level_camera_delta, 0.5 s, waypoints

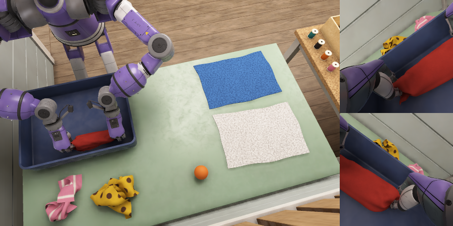R -440 1017 244, 0 100 0, 25 0 -97, 0, tips 16 37 126, 22 50 126, 7 48 126, -13 47 121. L -237 1018 294, 0 100 0, -24 0 97, 0, tips 16 -36 125, 22 -51 126, 5 -51 126, -12 -47 121. Base. Camera 1040, 1 93 37, 100 -1 0

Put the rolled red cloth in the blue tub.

R500500500500500500548t498478498i500531498m497529499r499528501 L500500500500500500546t499521499i499473498m499473499r499476501 B500500500
